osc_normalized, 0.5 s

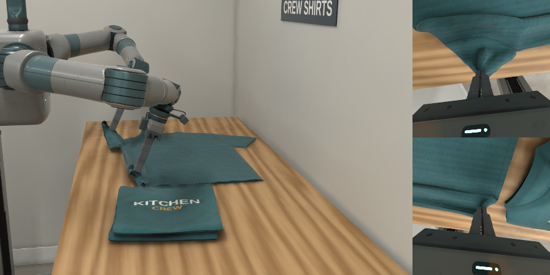R 421 -229 57, -38 0 -93, 1 -100 0, 3. L 342 248 78, -42 1 -91, 0 -100 -1, 3. Base. Camera 369 -1788 564, 17 95 -26, 99 -17 0

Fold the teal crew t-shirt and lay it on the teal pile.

[-0.145, 0.000, -0.064, 0.009, -0.133, -0.001, 1.00, -0.336, -0.007, -0.178, 0.001, -0.007, 0.000, 0.95, 0.000, 0.000, 0.000]
